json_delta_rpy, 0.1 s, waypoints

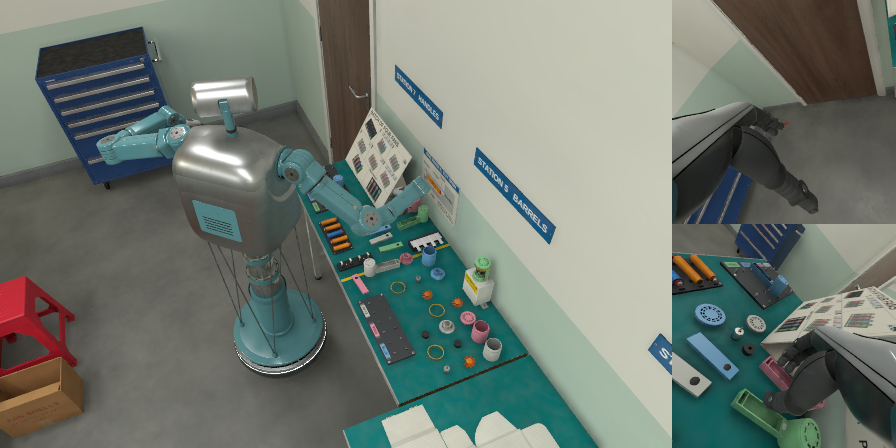R 360 -505 95, 1 1 -100, 65 76 1, 42, tips 15 19 124, 21 75 125, 4 76 125. L 335 458 245, 0 0 -100, -100 0 0, 96, tips 15 12 123, 21 -106 124, 4 -106 125. Base. Camera -1071 -948 1536, 62 33 -71, 40 -91 -7

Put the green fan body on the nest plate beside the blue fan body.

{"right": {"position": {"x": 1.8, "y": -34.1, "z": -16.0}, "rotation": {"roll": -0.4, "pitch": 0.5, "yaw": 0.4}, "thumb": {"thumb_x": 0.1, "thumb_y": -0.3, "thumb_z": 0.0}, "index": {"index_x": -0.1, "index_y": -0.5, "index_z": 0.0}, "middle": {"middle_x": 0.0, "middle_y": -0.4, "middle_z": 0.0}}, "left": {"position": {"x": 0.0, "y": 0.0, "z": -0.7}}, "base": {"forward": 0.4, "left": 0.4, "turn_left": 0.0}}
